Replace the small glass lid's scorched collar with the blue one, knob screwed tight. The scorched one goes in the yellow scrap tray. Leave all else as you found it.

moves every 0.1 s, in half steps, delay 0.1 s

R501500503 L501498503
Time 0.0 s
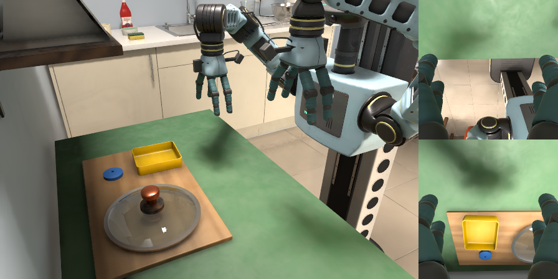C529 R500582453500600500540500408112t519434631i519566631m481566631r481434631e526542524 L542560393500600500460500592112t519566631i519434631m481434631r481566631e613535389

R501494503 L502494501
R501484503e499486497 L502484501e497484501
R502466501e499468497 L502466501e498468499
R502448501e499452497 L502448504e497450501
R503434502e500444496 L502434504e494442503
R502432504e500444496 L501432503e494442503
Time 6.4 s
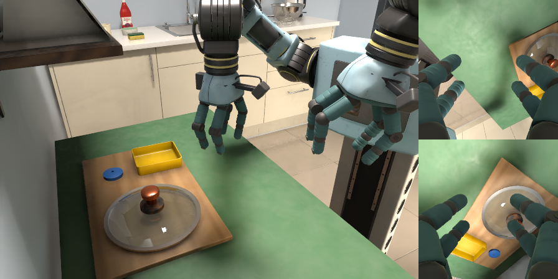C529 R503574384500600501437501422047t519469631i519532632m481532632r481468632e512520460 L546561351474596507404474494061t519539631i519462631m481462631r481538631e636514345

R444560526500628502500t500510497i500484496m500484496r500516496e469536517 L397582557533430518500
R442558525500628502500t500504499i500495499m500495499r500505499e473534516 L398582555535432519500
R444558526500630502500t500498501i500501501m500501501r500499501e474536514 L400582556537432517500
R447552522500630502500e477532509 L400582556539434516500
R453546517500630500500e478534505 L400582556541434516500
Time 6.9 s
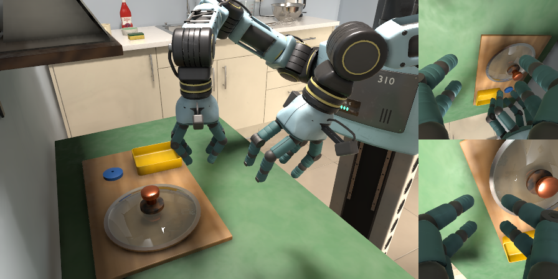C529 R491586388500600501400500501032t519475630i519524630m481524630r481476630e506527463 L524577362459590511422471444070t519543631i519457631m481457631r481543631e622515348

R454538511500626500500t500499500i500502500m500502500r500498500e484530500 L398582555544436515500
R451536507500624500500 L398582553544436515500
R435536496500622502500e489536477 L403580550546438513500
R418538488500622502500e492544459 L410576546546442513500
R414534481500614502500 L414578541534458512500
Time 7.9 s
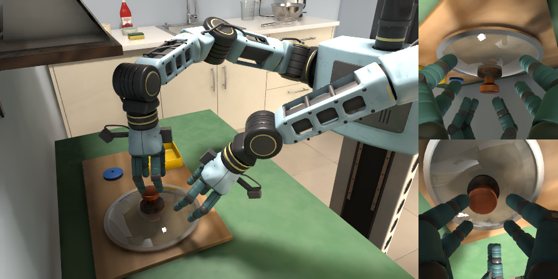C529 R465600386501600500500500600039t519472631i519528631m481528631r481472631e503541453 L487609380438577517475501403070t519543631i519457631m481457631r481543631e590532362

hold
L502500500500500500500
hold
hold
hold
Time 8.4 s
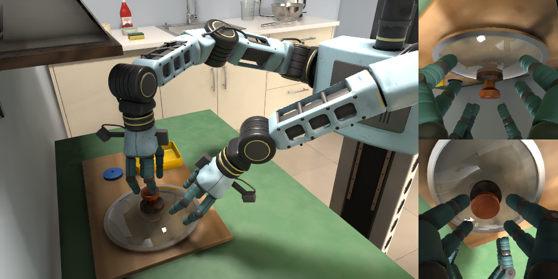C529 R464600386500600500507500600039t519472631i519528631m481528631r481472631e504542452 L485611380438577516475500403070t519543631i519457631m481457631r481543631e588535363

L502498500
hold
R506498501
hold
R506496501
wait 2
R504498501
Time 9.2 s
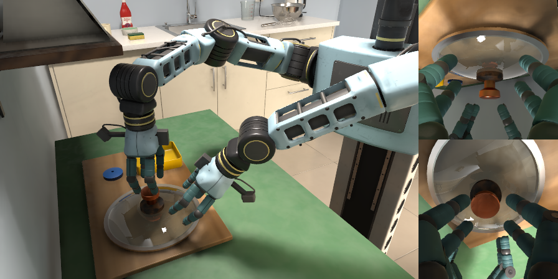C529 R464600386500600500507500600039t519472631i519528631m481528631r481472631e504541452 L485611380438577516475500403070t519543631i519457631m481457631r481543631e588535363

hold
R504500499502506500500t500502500i500497500m500497500r500503500 L502502499
R503500497502516500500t500505499i500491498m500491498r500509498 L499506496
R503506495502524500500t500502500i500497500m500497500r500503500 L497512495
R503516495500528502500t500499500i500501500m500501500r500499500 L497516495500500502500
R503526495500524502500 L499518498e494522492
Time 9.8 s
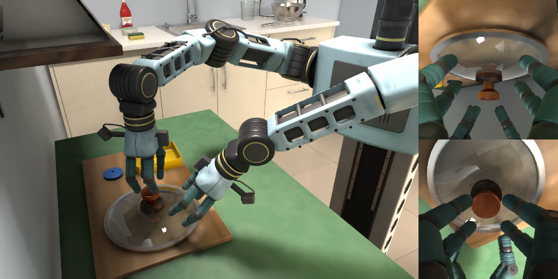C529 R464600385500600501513499599031t519475630i519523630m481523630r481477630e504542451 L485612380438577516475500403070t519543631i519457631m481457631r481543631e588536363

R502530499t500499500 L502518499e497522489
R504528501 L502514499e496520491
R504518501 L504510499e498516491
Le497510497
hold
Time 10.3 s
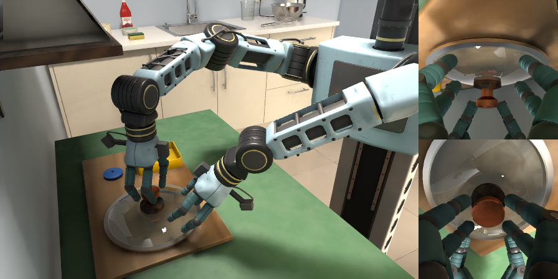C529 R464606385500600500523500597036t519473631i519526631m481526631r481474631e503544451 L484615379438576516475500403070t519543631i519457631m481457631r481543631e587539361

hold
hold
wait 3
L506496499
hold
hold
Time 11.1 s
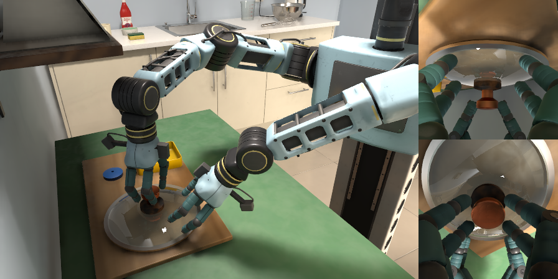C529 R464606385500600500523500597036t519473631i519526631m481526631r481474631e503544451 L485615379438576516475500403070t519543631i519457631m481457631r481543631e587539361

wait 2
L502502500
L502506500
L502510500
L504510501
L504508501
